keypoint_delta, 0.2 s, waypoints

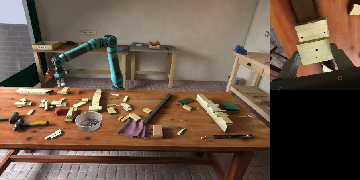R -675 677 1470, 0 100 0, -1 0 -100, 66. Base. Camera 1543, 2 44 90, 100 -4 0

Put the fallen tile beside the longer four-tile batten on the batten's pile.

R518512500500499490501499509 B500500500
